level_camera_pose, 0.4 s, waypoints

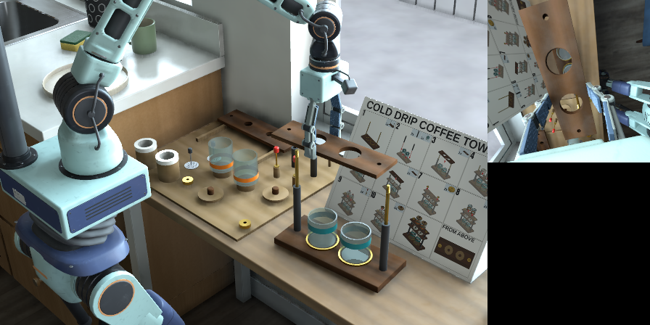R 136 860 1466, -1 100 1, -66 0 -75, 79. Base. Camera 1881, -2 53 85, 100 4 0
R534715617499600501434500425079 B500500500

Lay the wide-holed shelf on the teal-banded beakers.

R538719609500600500435500424068
